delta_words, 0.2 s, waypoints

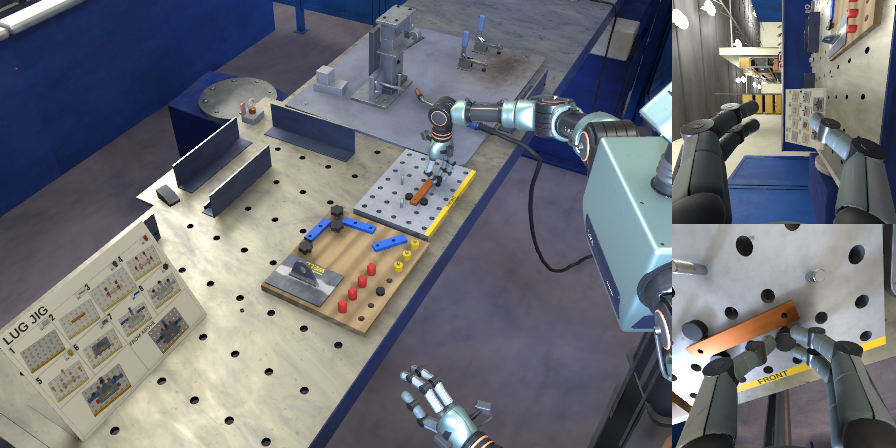R 280 1239 1575, 2 100 1, 79 -2 62, 14, tips 0 -17 145, 12 15 146, -12 14 146. L 107 1027 682, -63 -2 77, -5 100 -2, 55, tips 0 37 145, 12 -35 146, -12 -35 146. Base. Camera 1283, -2 67 74, 100 3 0

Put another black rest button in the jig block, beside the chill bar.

R down 6 near 1 tipaway 0 close 14t500513495i500489496m500490496 L right 0 open 1i500500500m500500500 B500500500
